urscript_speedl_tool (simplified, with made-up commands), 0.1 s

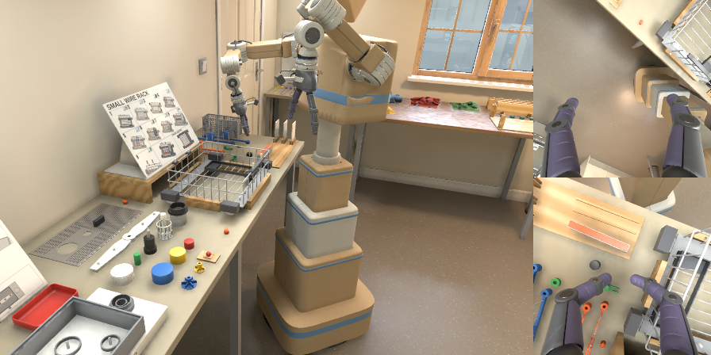R -68 573 1670, 28 96 0, 1 0 -100, 26, tips 0 -23 145, 0 20 145. L 113 328 1061, 0 100 0, -38 0 92, 126, tips 0 75 146, 0 -74 147. Base. Camera 725, 1 43 90, 100 -3 0

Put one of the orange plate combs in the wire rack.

right: speedl(in_tool([-0.025, -0.134, 0.015, -0.21, 0.16, 0.68]), a=5)
right: rq_move(177)
right: set_thumb([0.000, 0.000, 0.000])
right: set_index([0.000, 0.000, 0.000])
left: speedl(in_tool([0.000, 0.000, 0.000, 0.00, 0.00, 0.00]), a=5)
left: rq_move(0)
left: set_thumb([0.000, 0.000, 0.000])
left: set_index([0.000, 0.000, 0.000])
set_base([0.000, 0.000, 0.00])
